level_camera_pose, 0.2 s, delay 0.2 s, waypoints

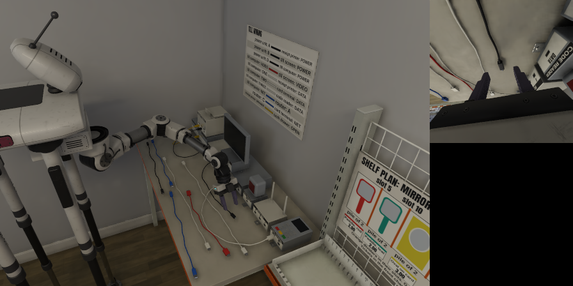R 74 993 992, 24 91 -35, 82 0 57, 52. Base. Camera 1850, 0 55 84, 100 0 0
R518748498524591465582500557052 B500500500

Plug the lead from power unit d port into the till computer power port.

R519752496524591465582500557022
